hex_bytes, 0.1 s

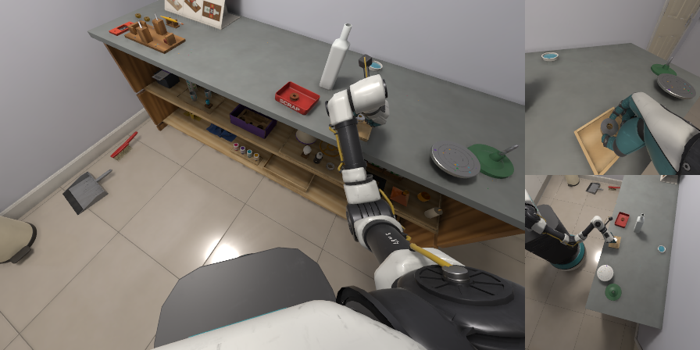R 361 456 506, -4 89 45, 100 0 9, 17, tips 16 25 124, 16 70 125, 7 43 66, -10 40 60, -21 39 54. Base. Camera 512, 3 87 50, 100 -3 0

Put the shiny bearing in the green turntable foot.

80F8007E1800800800FAA7FF7EC8077FD8158038008007EF8008008007FB80E7EF800800800
